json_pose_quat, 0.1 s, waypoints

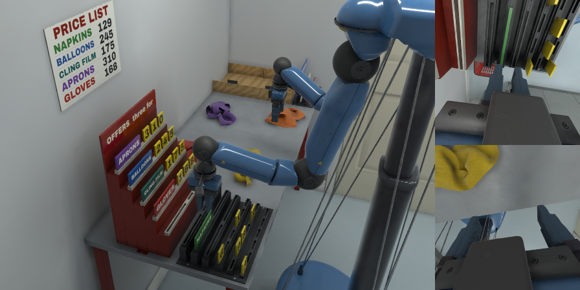R 372 -342 212, 0 0 -100, 0 -100 0, 94. L 451 328 198, 1 0 -100, -100 -1 -1, 18. Base. Camera 66 1286 1097, 28 -79 -54, -94 -34 1
{"right": {"position": [0.372, -0.342, 0.212], "rotation": [0.000, -1.000, 0.000, 0.000], "gripper": 0.094}, "left": {"position": [0.451, 0.328, 0.198], "rotation": [0.004, -0.709, 0.705, -0.001], "gripper": 0.018}, "base": [0.000, 0.000, 0.000]}

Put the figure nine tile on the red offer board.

{"right": {"position": [0.371, -0.342, 0.212]}, "left": {"position": [0.414, 0.325, 0.165], "rotation": [0.001, -0.709, 0.705, -0.002]}, "base": [0.000, 0.000, 0.001]}
